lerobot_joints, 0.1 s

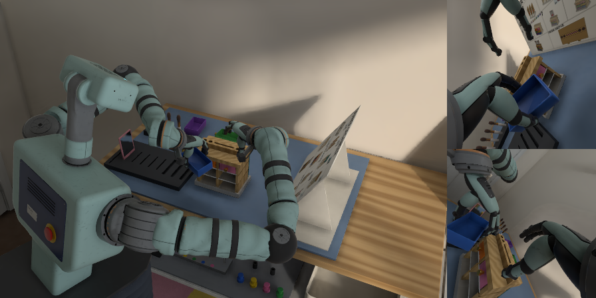R joints 71 66 -33 105 131 -58 -15, 540 -100 1012, 13 48 -87, 23 84 50, 68, tips 13 -1 105, 18 79 105, 3 80 105. L joints 116 34 -78 121 106 -131 152, 458 -22 950, 19 14 -97, -98 6 -18, 53, tips 11 -5 105, 18 -70 105, 3 -71 106. Torso joints 146. Base. Camera -301 -885 1799, 58 57 -58, 71 -70 2
{"right_j1.pos": 70.5, "right_j2.pos": 66.0, "right_j3.pos": -33.4, "right_j4.pos": 105.3, "right_j5.pos": 131.5, "right_j6.pos": -57.9, "right_j7.pos": -14.8, "right_grip.pos": 85, "right_thumb_x.pos": 12.8, "right_thumb_y.pos": -1.1, "right_thumb_z.pos": 104.5, "right_index_x.pos": 18.1, "right_index_y.pos": 79.4, "right_index_z.pos": 105.5, "right_middle_x.pos": 3.0, "right_middle_y.pos": 79.9, "right_middle_z.pos": 105.4, "left_j1.pos": 115.7, "left_j2.pos": 33.8, "left_j3.pos": -77.6, "left_j4.pos": 121.5, "left_j5.pos": 106.0, "left_j6.pos": -131.3, "left_j7.pos": 151.5, "left_grip.pos": 66, "left_thumb_x.pos": 11.2, "left_thumb_y.pos": -4.8, "left_thumb_z.pos": 104.6, "left_index_x.pos": 18.0, "left_index_y.pos": -69.9, "left_index_z.pos": 105.4, "left_middle_x.pos": 3.2, "left_middle_y.pos": -70.8, "left_middle_z.pos": 105.7, "t1.pos": 145.6, "forward.pos": 0.0, "left.pos": 0.0, "turn_left.pos": 0.0}

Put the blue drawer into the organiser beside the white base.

{"right_j1.pos": 70.6, "right_j2.pos": 66.0, "right_j3.pos": -33.4, "right_j4.pos": 105.4, "right_j5.pos": 131.4, "right_j6.pos": -57.9, "right_j7.pos": -14.7, "right_grip.pos": 85, "right_thumb_x.pos": 12.9, "right_thumb_y.pos": -1.0, "right_thumb_z.pos": 104.6, "right_index_x.pos": 18.1, "right_index_y.pos": 79.8, "right_index_z.pos": 105.5, "right_middle_x.pos": 3.2, "right_middle_y.pos": 80.2, "right_middle_z.pos": 105.4, "left_j1.pos": 104.9, "left_j2.pos": 28.6, "left_j3.pos": -74.8, "left_j4.pos": 116.2, "left_j5.pos": 95.0, "left_j6.pos": -124.0, "left_j7.pos": 142.8, "left_grip.pos": 47, "left_thumb_x.pos": 13.2, "left_thumb_y.pos": -21.8, "left_thumb_z.pos": 103.6, "left_index_x.pos": 17.0, "left_index_y.pos": -58.6, "left_index_z.pos": 104.2, "left_middle_x.pos": 3.3, "left_middle_y.pos": -65.7, "left_middle_z.pos": 104.5, "t1.pos": 145.5, "forward.pos": 0.0, "left.pos": -0.1, "turn_left.pos": 0.0}
